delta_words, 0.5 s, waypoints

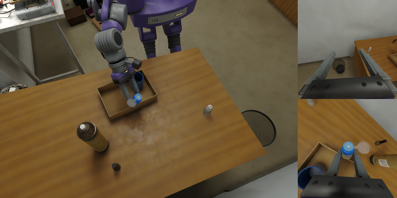R -60 631 316, 30 81 -50, -60 -24 -76, 33. L 450 333 672, 18 47 -87, -97 -6 -23, 80. Camera 733, -1 89 46, 100 1 0

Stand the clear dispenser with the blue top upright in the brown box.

R left 30 up 4 away 31 tipaway 1 cw 4 tipright 19 close 10 L right 0 tipaway 0
